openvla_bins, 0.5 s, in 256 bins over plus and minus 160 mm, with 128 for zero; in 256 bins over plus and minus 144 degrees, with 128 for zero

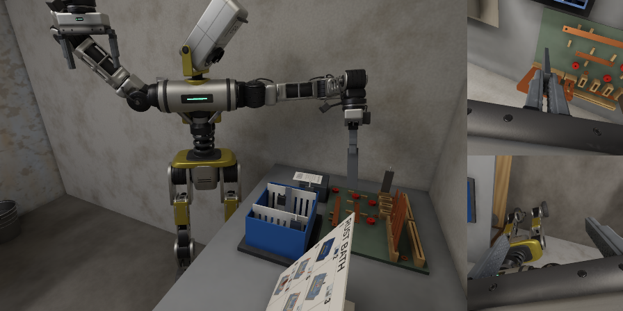R -383 -251 696, 2 92 39, -100 4 -4, 110. L 366 -17 778, 3 99 10, 42 -11 90, 7. Base. Camera 601, -2 -92 -39

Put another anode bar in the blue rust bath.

128 128 128 128 128 128 255 40 130 95 132 128 127 1 128 128 128
